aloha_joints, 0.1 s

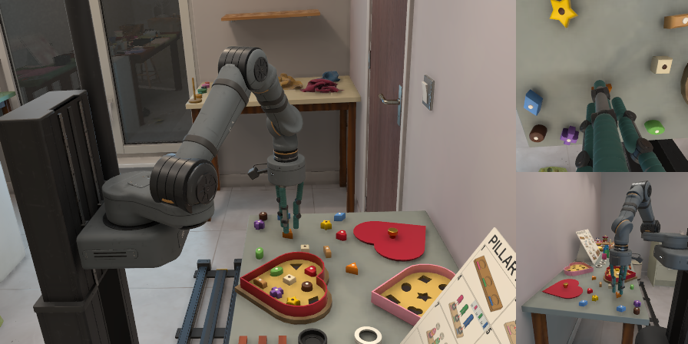R joints 33 -94 45 99 -10 42 7, 384 257 39, 0 0 -100, 68 -73 0, 26. Torso joints 744. Base. Camera 404 -950 696, -7 92 -38, 100 5 -6
[0.580, -1.636, 0.777, 1.732, -0.183, 0.732, 0.116, 0.21, 0.744, 0.000, 0.000, 0.000]

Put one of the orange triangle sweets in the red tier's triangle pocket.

[0.584, -1.639, 0.801, 1.732, -0.175, 0.705, 0.121, 0.21, 0.744, 0.000, 0.000, 0.000]
